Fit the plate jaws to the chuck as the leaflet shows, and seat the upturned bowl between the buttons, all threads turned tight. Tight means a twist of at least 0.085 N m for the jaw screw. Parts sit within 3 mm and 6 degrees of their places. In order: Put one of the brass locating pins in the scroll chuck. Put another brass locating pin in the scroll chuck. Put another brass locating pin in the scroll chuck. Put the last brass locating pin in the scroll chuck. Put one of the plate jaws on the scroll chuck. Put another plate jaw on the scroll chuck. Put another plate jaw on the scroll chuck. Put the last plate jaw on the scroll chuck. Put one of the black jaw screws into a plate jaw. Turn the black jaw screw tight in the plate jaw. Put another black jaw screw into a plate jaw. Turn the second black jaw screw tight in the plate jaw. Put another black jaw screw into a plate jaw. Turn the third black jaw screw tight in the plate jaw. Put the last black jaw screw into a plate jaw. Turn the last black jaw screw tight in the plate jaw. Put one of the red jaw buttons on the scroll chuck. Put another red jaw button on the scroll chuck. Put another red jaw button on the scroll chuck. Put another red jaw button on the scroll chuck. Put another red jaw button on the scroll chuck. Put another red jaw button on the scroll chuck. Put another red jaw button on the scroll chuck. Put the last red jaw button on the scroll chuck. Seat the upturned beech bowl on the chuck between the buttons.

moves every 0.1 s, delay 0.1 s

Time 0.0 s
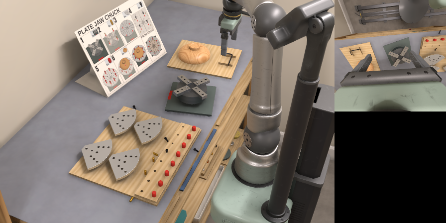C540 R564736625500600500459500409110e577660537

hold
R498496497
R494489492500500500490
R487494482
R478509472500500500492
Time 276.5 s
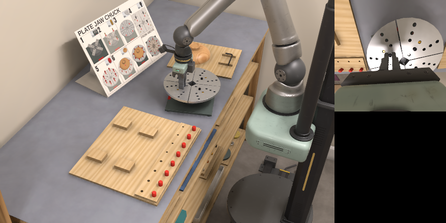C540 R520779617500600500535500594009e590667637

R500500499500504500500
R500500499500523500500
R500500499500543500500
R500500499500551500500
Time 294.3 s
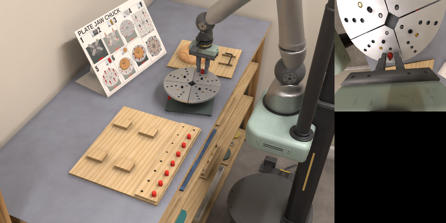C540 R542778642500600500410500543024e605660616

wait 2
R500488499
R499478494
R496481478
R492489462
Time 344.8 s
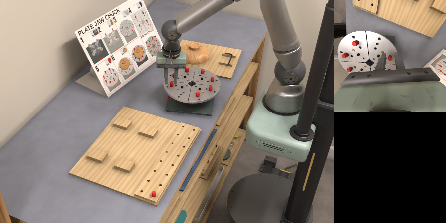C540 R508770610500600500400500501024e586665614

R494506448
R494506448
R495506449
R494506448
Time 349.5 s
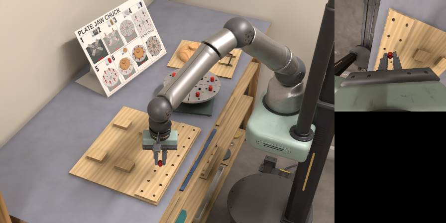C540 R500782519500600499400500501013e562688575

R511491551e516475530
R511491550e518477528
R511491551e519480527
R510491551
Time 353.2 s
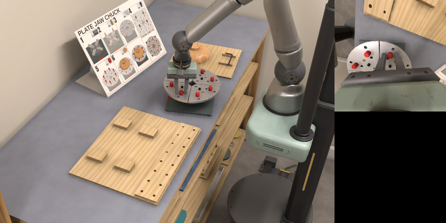C540 R519777606500600500400500501024e591663612

R504481521
R506489537500500500506
R508496546
R509499548500499500506
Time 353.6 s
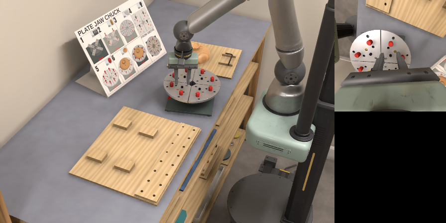C540 R520770615500600500400500501034e596662613

R509502550
R509503550501500500505
R508502549
R508502549500500500505
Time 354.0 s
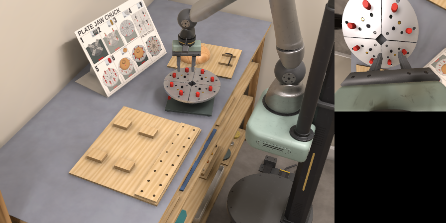C540 R524771637500600500400500500045e597662618

R509502549
R509502550500500500506
R509502550
R509502550501500500505
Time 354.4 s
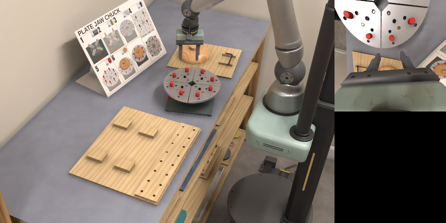C540 R529772662500600499400500500056e594663626

R509502549
R508502549500500500505
R508502549
R509503549501501500505
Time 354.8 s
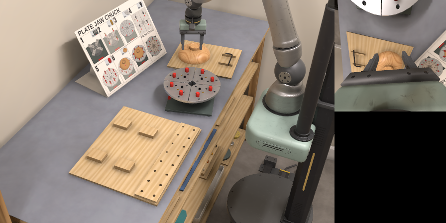C540 R532772681500600499400500500066e591666632

R508507547
R507511543500500500500
R505516527
R502518511
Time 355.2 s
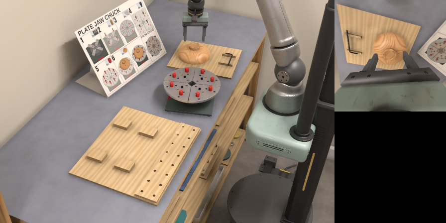C540 R536775701500600499400500501071e586671642

R500511503
R500504501
hold
hold
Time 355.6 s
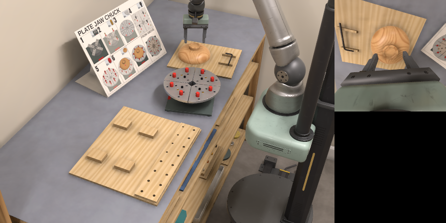C540 R536780705500600499400500501071e584673645

hold
R500507500
R499513500e498504506
R499515500e498504507
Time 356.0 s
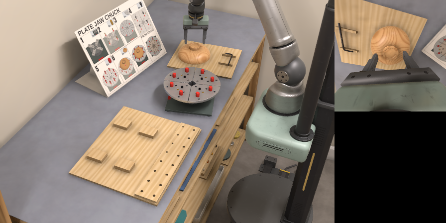C540 R536782704500600500400500501071e584673646

R501512500
R500507499
hold
R500500500
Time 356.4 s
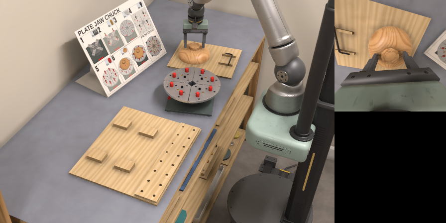C540 R536787704500600500400500501071e583675648

R500500500500500500460
R500500500500500500460
R500500500500500500460
R500500500500500500490
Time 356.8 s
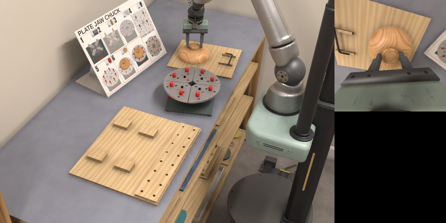C540 R536787704500600500400500501051e583675648

R500500500500500500490
R500500500500500500490
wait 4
R500488500
R500474500
R500459500
R500452497
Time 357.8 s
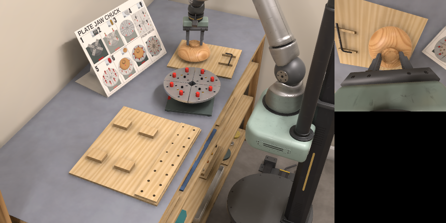C540 R536781704500600500400500501051e585673646

R499456483
R497466468
R496480456
R497491450500500499500
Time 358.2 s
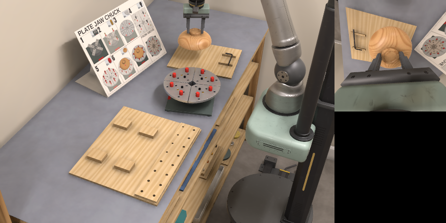C540 R535762695500600500400500501051e594665634

R496495447
R496495447
R496495447
R496495447
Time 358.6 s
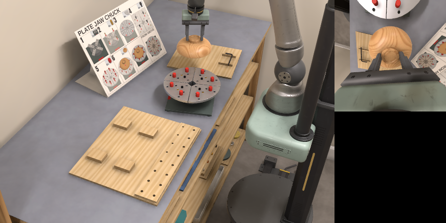C540 R534760674500600500400500501051e599662626

R496495447
R496495447
R496496447
R496496448
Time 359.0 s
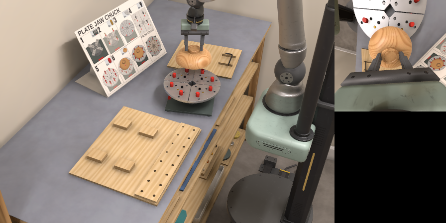C540 R532758651500600500400500501051e606659618

R496497448
R497499452
R498508468
R498515485
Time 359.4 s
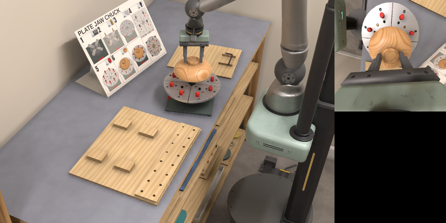C540 R530757628501600500400501501051e610659613

R499512495
hold
hold
hold
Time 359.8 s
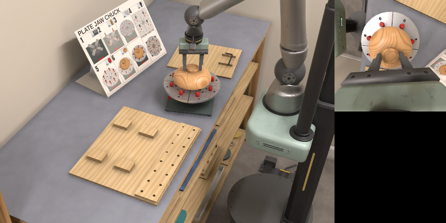C540 R530762624500600500400500501051e608659613

hold
R500504500
R500508501
R500510501
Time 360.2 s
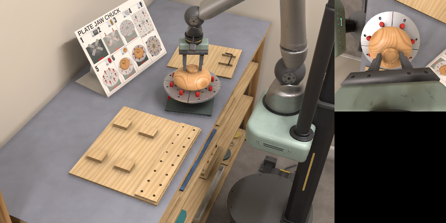C540 R530763624501600500400501501051e608659613

R501509500
R501508500
R500508500
hold
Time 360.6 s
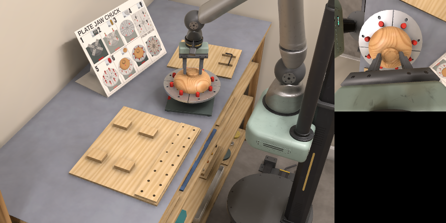C540 R530767624500600500400500501051e606659614

hold
R500502500500500500534
hold
hold
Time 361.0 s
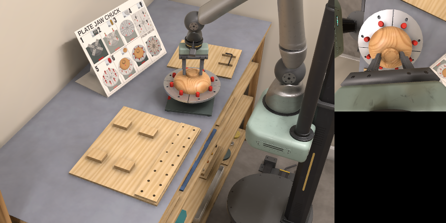C540 R530768624500600500400500501071e605659614

hold
R500498500
R500491500
R501482500
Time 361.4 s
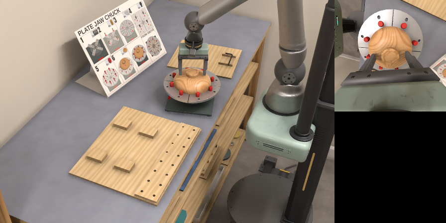C540 R530767624500600500400500501085e605659614

R504472499
R508465499
R516465498
R521470497
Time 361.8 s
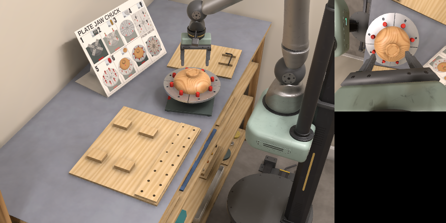C540 R533754624500600500400500501085e613658612

R519478497
R512486498
R506493500
R502498500
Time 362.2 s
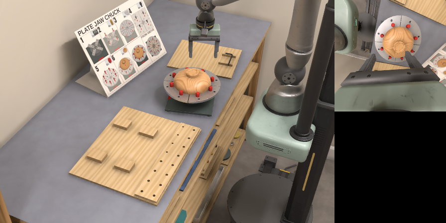C540 R540746623500600500400500501085e624658609

hold
hold
hold
hold
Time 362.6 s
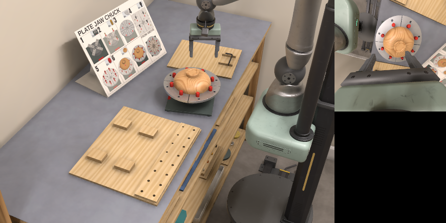C540 R540745623500600500400500501085e624658609

hold
hold
hold
hold
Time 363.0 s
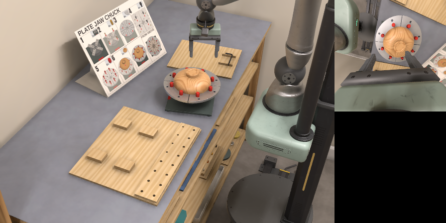C540 R540745623500600500400500501085e624658609

hold
hold
hold
hold
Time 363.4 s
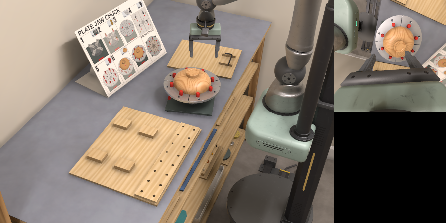C540 R540745623500600500400500501085e624658609

done
